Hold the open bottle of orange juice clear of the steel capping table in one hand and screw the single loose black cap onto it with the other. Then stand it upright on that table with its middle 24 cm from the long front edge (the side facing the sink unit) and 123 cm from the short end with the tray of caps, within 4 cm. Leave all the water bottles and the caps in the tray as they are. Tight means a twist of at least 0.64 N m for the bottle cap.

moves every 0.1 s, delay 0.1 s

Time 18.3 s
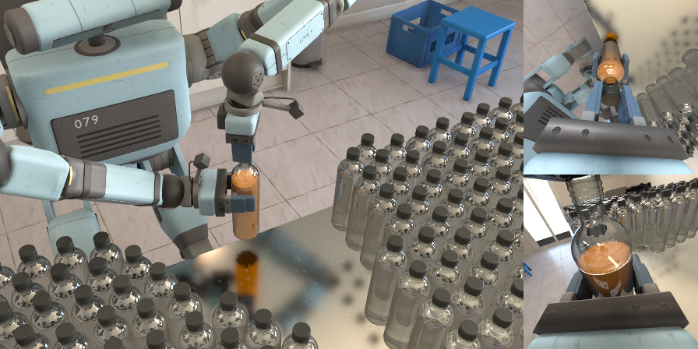C540 R497698467600500499499500400056e388638417 L491674467500600500488500401027e550610546

L501501501500482500500e497496502
L502501501500482500500e500500500
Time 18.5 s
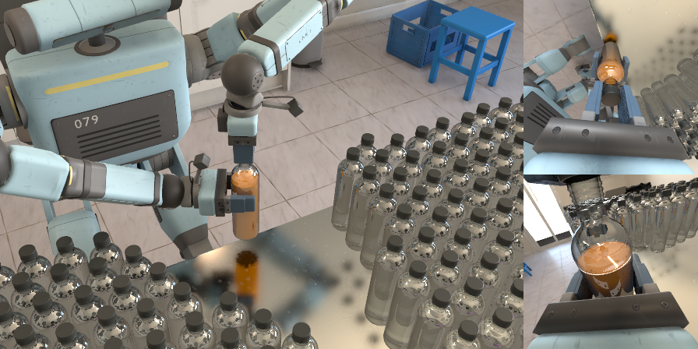C540 R497698467600500499499500400056e388638417 L491674467500600500501500400027e549608546

L502501499500482500500e504506498
L500500498500482500500e504506497
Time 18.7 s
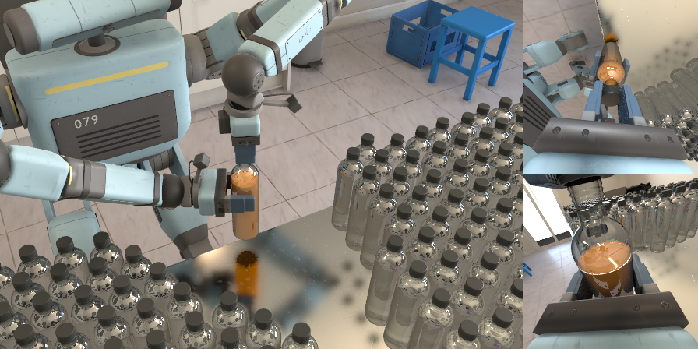C540 R497698467600500499499500400056e388638417 L492674467500600500518500402027e550609546

L499500498500482500500
L499501499500485500500
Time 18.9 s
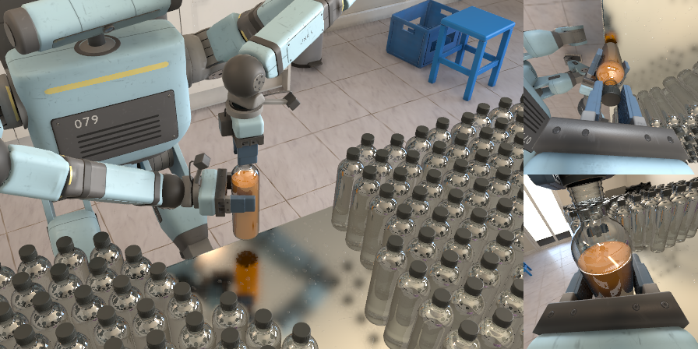C540 R497698467600500499499500400056e388638417 L492675467500600500528500404027e550610546

L499503501500490500500
L500505501500495500500
